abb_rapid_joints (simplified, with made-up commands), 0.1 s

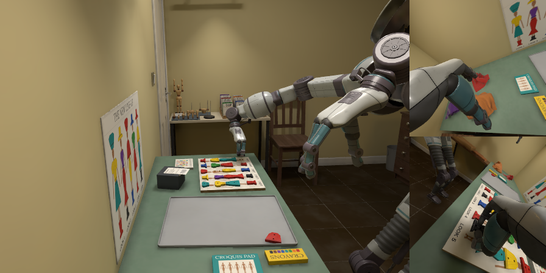R joints 89 76 -88 63 133 -82 -117, 563 -675 49, -1 4 -100, -5 100 4, 8, tips 25 38 133, 26 78 135, 9 55 83. L joints 104 94 -60 141 70 -86 66, 498 416 403, 2 1 -100, -94 -35 -3, 119, tips 22 14 152, 30 -130 154, 6 -130 154. Torso joints 460. Base. Camera 783 1053 645, -1 -96 -26, -100 1 -2
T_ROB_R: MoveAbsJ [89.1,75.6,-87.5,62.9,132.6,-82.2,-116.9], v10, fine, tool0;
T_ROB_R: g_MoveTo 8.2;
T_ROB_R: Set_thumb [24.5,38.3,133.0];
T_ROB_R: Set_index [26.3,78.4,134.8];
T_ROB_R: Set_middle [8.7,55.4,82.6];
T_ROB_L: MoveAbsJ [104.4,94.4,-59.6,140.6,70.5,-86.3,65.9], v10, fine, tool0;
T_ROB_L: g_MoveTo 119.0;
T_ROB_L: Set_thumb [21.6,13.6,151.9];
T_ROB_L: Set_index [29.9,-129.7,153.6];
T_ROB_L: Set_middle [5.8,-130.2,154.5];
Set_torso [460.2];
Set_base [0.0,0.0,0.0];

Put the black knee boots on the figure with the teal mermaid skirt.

T_ROB_R: MoveAbsJ [87.5,74.6,-87.0,59.3,133.2,-81.9,-118.3], v200, fine, tool0;
T_ROB_R: g_MoveTo 0.0;
T_ROB_R: Set_thumb [24.5,43.3,131.0];
T_ROB_R: Set_index [26.2,74.4,133.8];
T_ROB_R: Set_middle [8.7,55.4,79.6];
T_ROB_L: MoveAbsJ [104.4,94.4,-59.6,140.6,70.5,-86.3,65.8], v10, fine, tool0;
Set_base [-0.1,0.0,0.0];
